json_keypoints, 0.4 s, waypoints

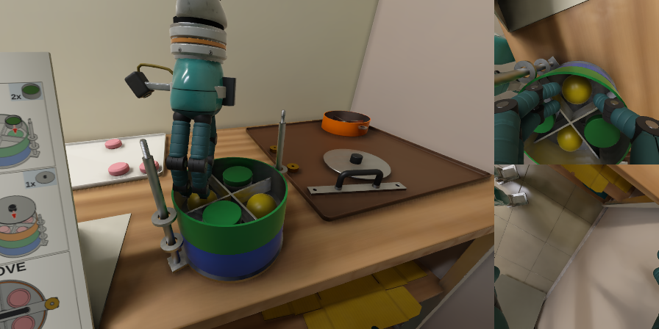R 516 -328 143, -1 -1 -100, 99 -16 -1, 126, tips 0 -93 134, 12 92 135, -12 92 135. L 356 218 103, -15 0 -99, 89 44 -14, 38, tips 0 28 146, 12 -27 147, -12 -27 146. Base. Head 30 30. Camera 186 45 259, 75 43 -50, 50 -87 0
{"right": {"points": [517.2, -327.2, 263.3, 444.1, -315.9, 143.9, 588.3, -339.7, 142.7], "thumb": [0.0, -93.1, 133.5], "index": [11.5, 91.8, 134.5], "middle": [-11.5, 92.3, 134.6]}, "left": {"points": [374.6, 217.6, 221.3, 381.7, 230.5, 98.8, 330.5, 205.1, 106.8], "thumb": [0.0, 28.2, 145.7], "index": [11.5, -26.6, 146.8], "middle": [-11.5, -26.6, 146.5]}, "base": [0.0, 0.0, 0.000], "head": [0.522, 0.525]}

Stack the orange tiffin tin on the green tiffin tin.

{"right": {"points": [517.3, -327.2, 263.2, 444.2, -315.9, 143.8, 588.3, -339.7, 142.6], "thumb": [0.0, -93.1, 133.8], "index": [11.5, 92.0, 134.4], "middle": [-11.5, 91.9, 134.4]}, "left": {"points": [375.7, 216.2, 242.7, 383.8, 228.8, 120.2, 333.3, 202.2, 127.6], "thumb": [0.0, 27.5, 145.5], "index": [11.5, -26.8, 146.8], "middle": [-11.5, -26.0, 146.3]}}
